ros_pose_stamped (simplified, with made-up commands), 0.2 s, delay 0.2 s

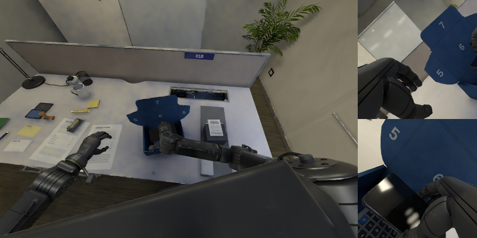R 439 1 856, 21 1 -98, 98 6 21, 68, tips 13 3 105, 17 83 106, 3 83 105, -10 83 102, -23 80 90. L 395 244 960, 47 -24 -85, -75 39 -53, 33, tips 13 -16 105, 17 -62 105, 4 -62 105, -10 -63 102, -23 -64 91. Base. Camera 121 -15 1459, 54 -13 -83, -23 -97 0
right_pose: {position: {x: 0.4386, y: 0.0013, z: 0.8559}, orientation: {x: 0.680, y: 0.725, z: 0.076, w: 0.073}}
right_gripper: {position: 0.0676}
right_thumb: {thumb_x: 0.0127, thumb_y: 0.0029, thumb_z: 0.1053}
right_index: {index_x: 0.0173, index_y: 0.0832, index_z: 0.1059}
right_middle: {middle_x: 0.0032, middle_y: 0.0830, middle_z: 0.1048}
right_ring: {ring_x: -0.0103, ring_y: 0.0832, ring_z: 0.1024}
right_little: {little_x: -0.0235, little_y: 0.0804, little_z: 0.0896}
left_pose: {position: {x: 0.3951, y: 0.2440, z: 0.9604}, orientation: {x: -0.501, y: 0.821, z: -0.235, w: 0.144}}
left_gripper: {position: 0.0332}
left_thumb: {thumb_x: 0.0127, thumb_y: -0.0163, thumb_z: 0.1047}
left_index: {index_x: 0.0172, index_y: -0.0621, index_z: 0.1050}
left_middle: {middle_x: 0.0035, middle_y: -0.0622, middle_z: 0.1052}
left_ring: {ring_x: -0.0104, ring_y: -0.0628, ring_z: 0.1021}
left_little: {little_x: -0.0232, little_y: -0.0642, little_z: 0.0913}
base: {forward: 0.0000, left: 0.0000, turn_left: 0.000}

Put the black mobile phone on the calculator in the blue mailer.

right_pose: {position: {x: 0.4406, y: 0.0006, z: 0.8440}, orientation: {x: 0.691, y: 0.719, z: 0.053, w: 0.061}}
right_gripper: {position: 0.0528}
right_thumb: {thumb_x: 0.0124, thumb_y: 0.0319, thumb_z: 0.1023}
right_index: {index_x: 0.0165, index_y: 0.0681, index_z: 0.1079}
right_middle: {middle_x: 0.0037, middle_y: 0.0739, middle_z: 0.1048}
right_ring: {ring_x: -0.0102, ring_y: 0.0801, ring_z: 0.1025}
right_little: {little_x: -0.0237, little_y: 0.0810, little_z: 0.0898}
left_pose: {position: {x: 0.3952, y: 0.2439, z: 0.9604}, orientation: {x: -0.501, y: 0.821, z: -0.234, w: 0.144}}
left_gripper: {position: 0.0330}
left_thumb: {thumb_x: 0.0129, thumb_y: -0.0162, thumb_z: 0.1044}
left_index: {index_x: 0.0171, index_y: -0.0617, index_z: 0.1051}
left_middle: {middle_x: 0.0036, middle_y: -0.0620, middle_z: 0.1051}
left_ring: {ring_x: -0.0104, ring_y: -0.0624, ring_z: 0.1021}
left_little: {little_x: -0.0232, little_y: -0.0643, little_z: 0.0913}
base: {forward: 0.0000, left: -0.0001, turn_left: 0.000}
